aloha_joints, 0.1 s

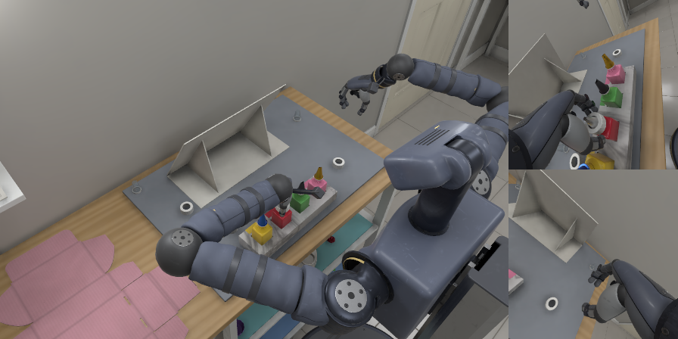R joints 128 80 -111 117 83 -70 34, 490 -351 1113, 1 0 -100, 100 10 1, 40, tips 14 19 124, 24 74 125, 6 74 125, -10 40 66, -21 39 59. L joints 104 37 -108 128 64 -50 54, 422 20 991, -1 0 -100, -66 75 0, 45, tips 15 -16 124, 24 -77 125, 6 -77 125, -10 -40 65, -21 -39 59. Torso joints 697. Base. Camera -85 600 1985, 50 -45 -74, -67 -74 1
[1.822, 0.649, -1.878, 2.228, 1.123, -0.872, 0.944, 0.47, 0.015, -0.016, 0.124, 0.024, -0.077, 0.125, 0.006, -0.077, 0.125, -0.010, -0.040, 0.065, -0.021, -0.039, 0.059, 2.229, 1.392, -1.929, 2.048, 1.457, -1.224, 0.587, 0.41, 0.014, 0.019, 0.124, 0.024, 0.074, 0.125, 0.006, 0.074, 0.125, -0.010, 0.040, 0.066, -0.021, 0.039, 0.059, 0.697, 0.000, 0.000, 0.000]

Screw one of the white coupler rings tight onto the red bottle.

[1.810, 0.544, -1.851, 2.278, 0.967, -1.174, 1.474, 0.47, 0.015, -0.016, 0.124, 0.024, -0.077, 0.125, 0.006, -0.077, 0.125, -0.010, -0.040, 0.066, -0.021, -0.039, 0.060, 2.228, 1.394, -1.930, 2.049, 1.456, -1.222, 0.585, 0.41, 0.015, 0.019, 0.124, 0.024, 0.074, 0.125, 0.006, 0.074, 0.125, -0.010, 0.040, 0.066, -0.021, 0.039, 0.060, 0.698, 0.000, 0.000, 0.000]
